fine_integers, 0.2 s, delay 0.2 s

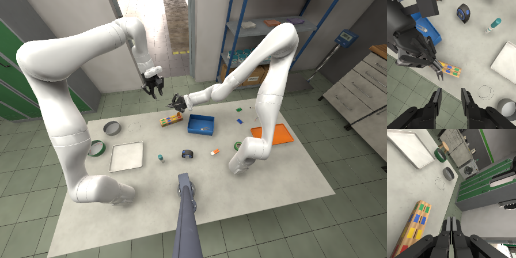R 487 -20 186, 33 83 -45, 61 18 77, 1. L 512 49 279, -14 -8 -99, -49 87 0, 36. Camera -94 -17 811, 51 -13 -85, -24 -97 0
48712,-2021,18565,-11404,-23525,-15987,115,51187,4925,27936,7507,-28842,612,3606

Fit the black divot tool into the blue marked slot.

48918,-1250,18578,-12788,-22974,-13460,0,50714,7275,28466,7507,-28818,582,3606
